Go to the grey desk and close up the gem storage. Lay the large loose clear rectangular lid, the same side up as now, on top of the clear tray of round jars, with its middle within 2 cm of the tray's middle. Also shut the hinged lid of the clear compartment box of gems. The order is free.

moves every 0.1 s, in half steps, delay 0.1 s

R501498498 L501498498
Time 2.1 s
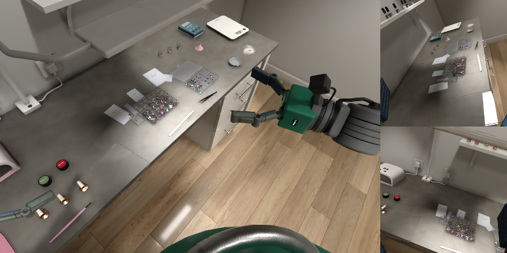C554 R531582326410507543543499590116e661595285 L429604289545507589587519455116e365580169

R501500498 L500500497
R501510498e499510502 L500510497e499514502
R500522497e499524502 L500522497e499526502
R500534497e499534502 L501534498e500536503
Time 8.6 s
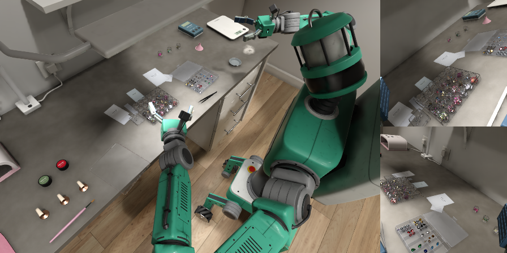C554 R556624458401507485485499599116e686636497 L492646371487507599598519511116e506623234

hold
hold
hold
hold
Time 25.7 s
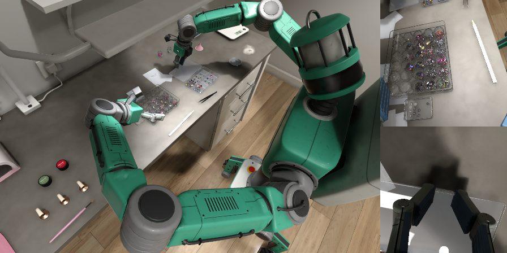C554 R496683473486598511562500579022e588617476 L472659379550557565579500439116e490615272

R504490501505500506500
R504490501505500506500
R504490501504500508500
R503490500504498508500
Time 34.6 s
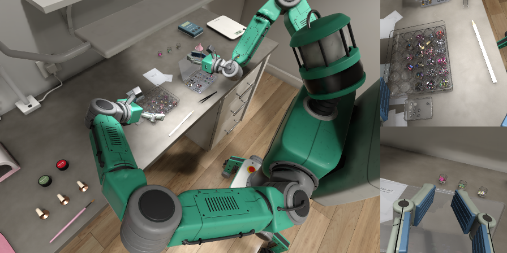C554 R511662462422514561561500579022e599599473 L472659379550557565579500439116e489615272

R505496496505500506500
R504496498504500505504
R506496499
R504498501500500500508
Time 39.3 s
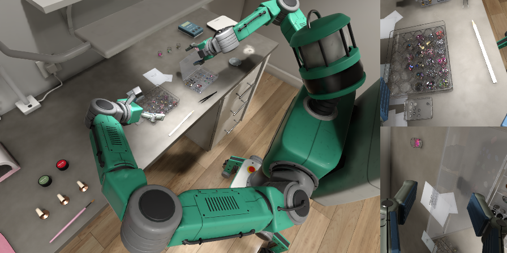C554 R511663462443569545554572457059e608618491 L472659379550557565579500439116e490615272

R512526494497498498490e497518505
R531502477e504506505
R542484471500500500482e509490501
R543484469500500497500e509490501
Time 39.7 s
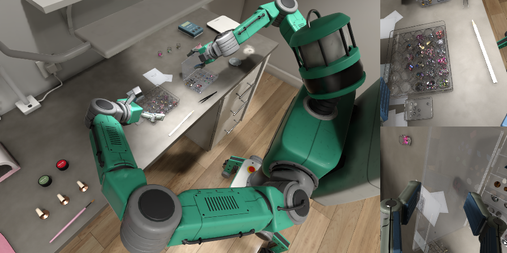C554 R513667460444571543556570456051e608620492 L472659379550557565579500439116e489615272

R540490472498500496494
R540496472496500495500
R540502472498500496495
R540510472498500496500
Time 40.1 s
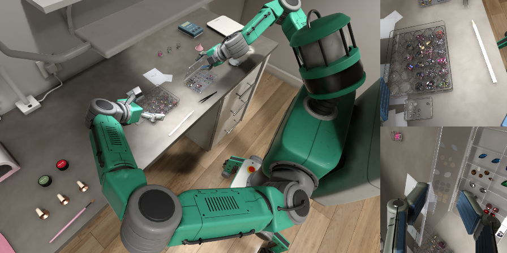C554 R523665453446573542558568455032e610617492 L472659379550557565579500439116e489615272

R534514475496500495495e497506500
R528514481495500494500e496510502
R523520484493500493500e496512502
R520528485493500493500e493514503
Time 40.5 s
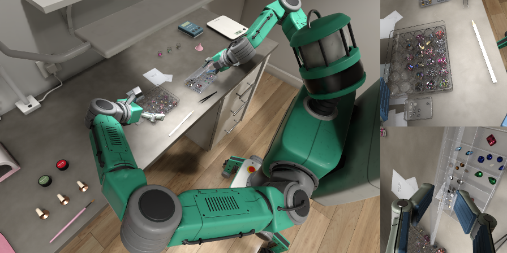C554 R529669448449576540560565453025e610617492 L472659379550557565579500439116e489615272

R520534485494500491500e492514501
R519534487496500492500e490514500
R517530490495500494500e493518503
R513524492493500493500e495516504
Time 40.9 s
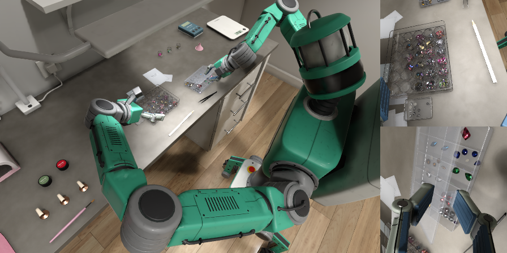C554 R533676445453581537564559451025e609620492 L472659379550557565579500439116e489615272

R512520494495500494500e496514502
R512514494496500495500
R512512494
R509512494498500499500
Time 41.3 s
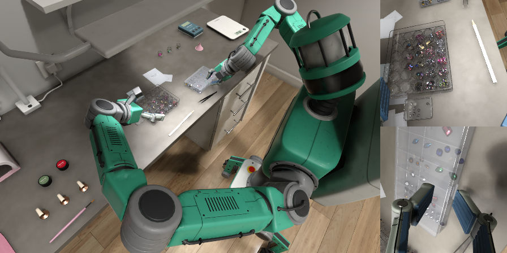C554 R535681443457584533566555448025e608622492 L472659379550557565579500439116e489615272

R508514496
R506512499
R503510500
R502508501
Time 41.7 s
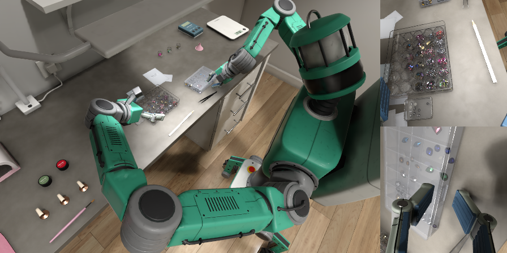C554 R536684442457584533566554448025e607623493 L472659379550557565579500439116e490615272

R502506501
hold
R502502501
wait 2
R504486501500500500500
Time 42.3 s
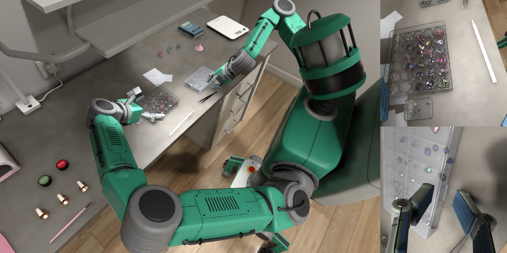C554 R536685442457584533566555448025e607624493 L472659379550557565579500439116e489615272

R507466497502500504534e504488498
R513440492510500514500e506474495
R516424487518500523540e502460487
R501416481522500528540e490452476
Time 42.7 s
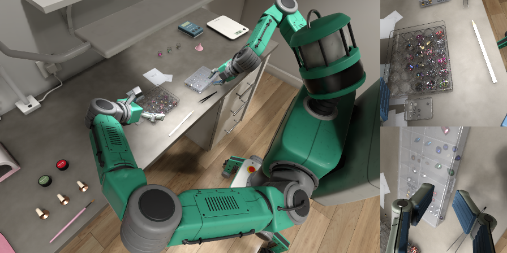C554 R538676441451579537562561451025e608620492 L472659379550557565579500439116e489615272

R492418477522502528540e480454469
R518444481517502521540
R547472489510500514540
R541490497504500508534
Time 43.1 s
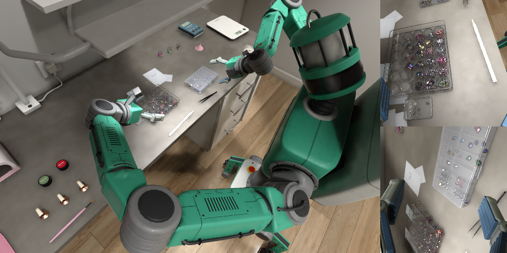C554 R540662437439563548550577461094e606611487 L472659379550557565579500439116e489615272

hold
hold
R502498501
hold
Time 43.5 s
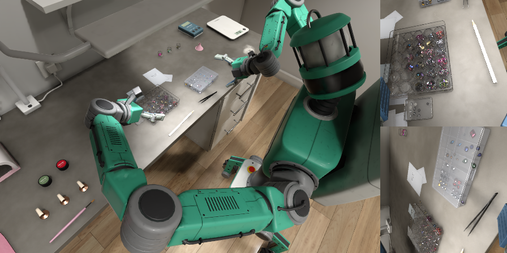C554 R543662437438562548548579462116e608609487 L472659379550557565579500439116e489615272

hold
hold
hold
hold
